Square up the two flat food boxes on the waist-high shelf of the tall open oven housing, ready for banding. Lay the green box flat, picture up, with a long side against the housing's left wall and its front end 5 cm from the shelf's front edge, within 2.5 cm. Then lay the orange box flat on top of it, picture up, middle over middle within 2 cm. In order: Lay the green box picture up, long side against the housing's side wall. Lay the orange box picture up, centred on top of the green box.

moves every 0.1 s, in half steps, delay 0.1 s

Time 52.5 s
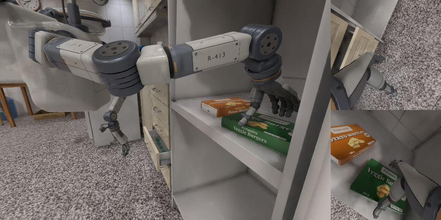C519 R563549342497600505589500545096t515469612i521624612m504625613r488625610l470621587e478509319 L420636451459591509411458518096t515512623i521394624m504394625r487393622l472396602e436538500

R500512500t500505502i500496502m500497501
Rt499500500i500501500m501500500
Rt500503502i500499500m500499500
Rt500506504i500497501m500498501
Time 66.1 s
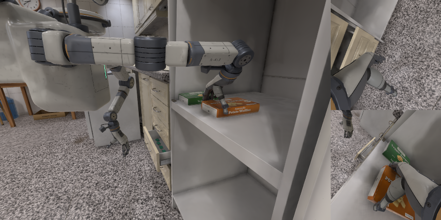C519 R547552389509599503471500596096t516479618i521615618m504613622r487613618l472606601e490501348 L420636451459591509411458518096t515512623i521394624m504394625r487393622l472396602e436537500

R449502483498500508500t496507502i501491504r502494502e487500429
R435504479497500511500
R428504479495500512500
R431504480494498510500
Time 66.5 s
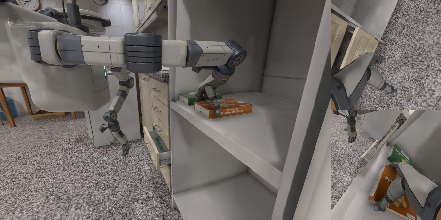C519 R537552387505600502472499596096t515479618i521615618m503613622r487614618l472606601e486502333 L420636451459591509411458518096t515512623i521394624m504394625r487393622l472396602e436538500

R446504482495498507500t496506502m502491502
R465504488497498506500
R481504495
R492504498
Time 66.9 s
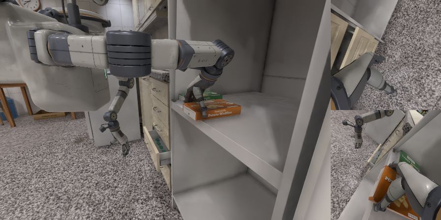C519 R526552383500600501472499596096t515479618i521615619m503613622r488614618l472606601e482503323 L420636451459591509411458518096t515512623i521394624m504394625r487393622l472396602e436538500

Rt498507502i499491503r500493503
hold
hold
Rt500503502i500496502m501495501r500496501
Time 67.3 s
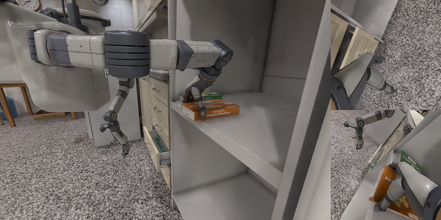C519 R524552383499600501471499596096t514478618i521614619m504613622r488614618l472606601e481503323 L420636451459591509411458518096t515512623i521394624m504394625r487393622l472396602e436538500

Rt500499500i501500500m500500501r501500500
Rt498498499i500502499m500502499r500502498l500502498
R499504498498500501500t500497498i500504497m500504497r500504497l500504497
Rt502494495i500509493m500511491r500506495l500511491
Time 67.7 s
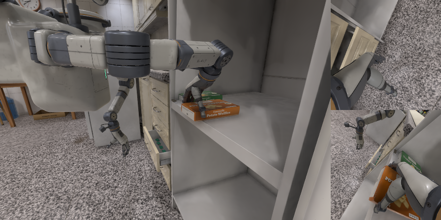C519 R524552383499600500471500596096t514476617i521616618m503615622r488615617l471607601e481503323 L420636451459591509411458518096t515512623i521394624m504394625r487393622l472396602e436538500

Rt501493495i500509493r500509493l500511491
Rt497495495i500504497m500505495r500506495l499509492
Rt500498497i500499501r500503498
R511500503t501500500l500501499
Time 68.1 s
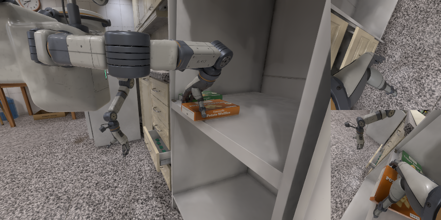C519 R524553383498600500471500596096t514468611i521625611m503625613r487624610l471619591e481503323 L420636451459591509411458518096t515512623i521394624m504394625r487393622l472396602e436538500

R527500507t502502502m501500501
R544498512499500503500
R557498516499498503500t500502501
R556500517499498503500
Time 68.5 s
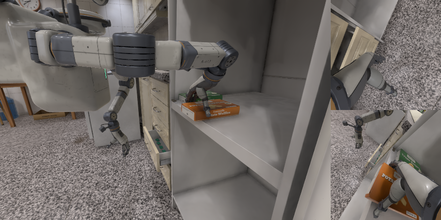C519 R529553384497600499471500596096t515469612i521623613m504624614r487624610l471620589e485503329 L420636451459591509411458518096t515512623i521394624m504394625r487393622l472396602e436538500

R542500513
R527498507498500501500
R513500502
hold
